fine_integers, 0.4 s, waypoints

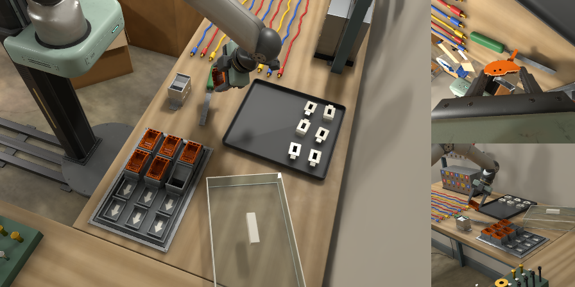R 542 -2 104, -54 21 -82, 39 -80 -46, 61. Base. Camera 774 -690 814, -19 54 -82, 94 35 2
54190,-171,10355,-25899,-7301,6888,6077,0,0,0

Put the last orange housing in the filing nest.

48826,-1921,11888,-28369,-1256,11742,5711,1,0,0
